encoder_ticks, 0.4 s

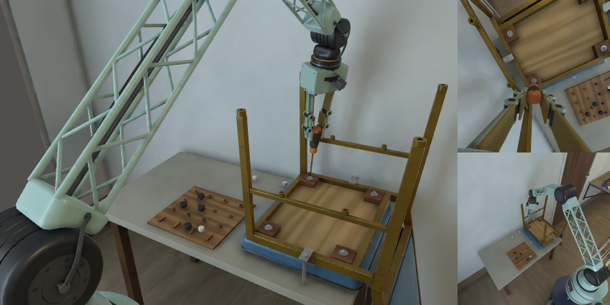R joints 54 46 79 10 52 111, 614 -731 292, 15 2 -99, -15 99 0, 32. Torso joints 46. Base. Camera -447 -189 803, 87 -20 -44, -25 -97 -6
2664,2569,2942,2160,2638,3312,32,46,0,0,2048

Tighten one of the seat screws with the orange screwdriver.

2663,2574,2931,2155,2659,2931,0,46,0,0,2048
